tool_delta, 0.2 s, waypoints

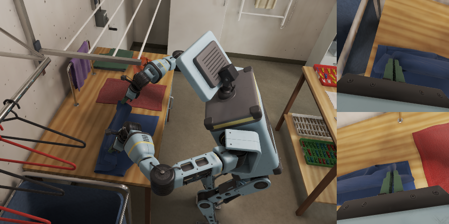R -202 1038 1175, -54 84 6, 13 1 99, 6. L -229 1092 854, -55 84 6, 11 1 99, 4. Base. Camera 1994, 4 69 73, 100 -6 0

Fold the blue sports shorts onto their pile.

R501500498500500500501 L502500498500500500497
